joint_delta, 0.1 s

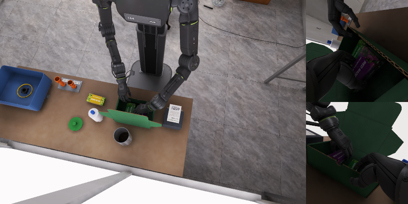R joints -7 12 -29 103 -2 -36 37, 443 -34 836, 21 39 -90, 97 4 24, 25, tips 13 21 104, 17 58 105, 3 59 105, -11 59 102, -23 61 92. L joints 27 19 -41 71 61 -51 -80, 530 65 806, 35 0 -94, 0 100 0, 53, tips 12 -6 105, 17 -72 105, 3 -72 105, -11 -72 102, -23 -69 92. Torso joints 836. Base. Camera 815 193 1935, -32 -6 -94, -20 98 1

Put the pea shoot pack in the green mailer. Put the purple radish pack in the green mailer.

R501497500488499510500501t500499500i500500500m500500500r500500500l500500500 L502477499432520531444485t501494500i500503500m500502500r500502500l500500500
